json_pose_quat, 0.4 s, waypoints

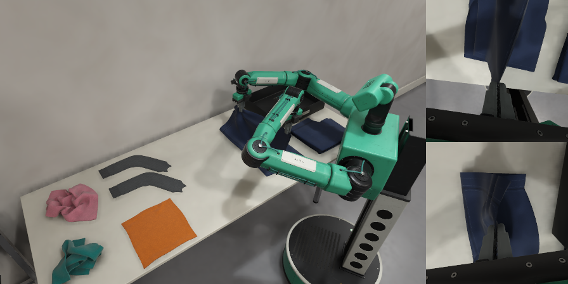R 723 -191 1029, -1 1 -100, -38 -92 0, 3. L 405 -15 1098, 0 0 -100, -54 -84 0, 2. Base. Camera 194 1183 2039, 36 -67 -65, -90 -44 -3
{"right": {"position": [0.723, -0.191, 1.029], "rotation": [0.002, -0.981, 0.195, 0.003], "gripper": 0.003}, "left": {"position": [0.405, -0.015, 1.098], "rotation": [0.001, 0.959, -0.284, 0.002], "gripper": 0.002}, "base": [0.000, 0.000, 0.000]}

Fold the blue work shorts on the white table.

{"right": {"position": [0.747, -0.157, 1.050], "rotation": [0.002, -0.981, 0.195, 0.002], "gripper": 0.006}, "left": {"position": [0.438, 0.033, 1.129], "rotation": [-0.001, 0.959, -0.284, 0.001], "gripper": 0.005}}
